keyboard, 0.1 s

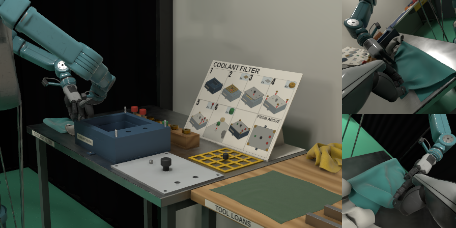R -325 498 1829, -1 100 2, -61 -2 79, 2, tips 17 42 121, 21 56 123, 4 60 124. L -400 497 1933, 2 100 -2, -62 3 79, 5, tips 16 -39 121, 21 -57 123, 4 -61 124. Base. Camera 511, 0 24 97, 100 0 0

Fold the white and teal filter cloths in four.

R> a1 w1 x2 middle 0 -1 0 L> d1 s1 x5 index 0 2 -1 middle 0 1 0
